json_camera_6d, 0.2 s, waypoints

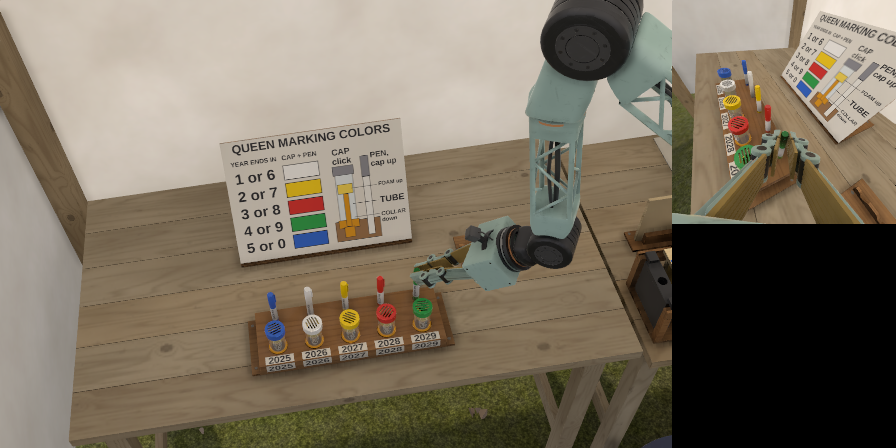R 190 106 1718, -63 24 74, 40 -72 57, 13. Base. Camera 1540, -6 -63 -77
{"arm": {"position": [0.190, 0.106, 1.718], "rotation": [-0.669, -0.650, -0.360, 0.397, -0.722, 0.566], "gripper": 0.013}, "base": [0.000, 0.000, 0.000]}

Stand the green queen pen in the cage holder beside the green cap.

{"arm": {"position": [0.191, 0.109, 1.722], "rotation": [-0.669, -0.651, -0.360, 0.397, -0.722, 0.567], "gripper": 0.008}, "base": [0.000, 0.000, 0.000]}
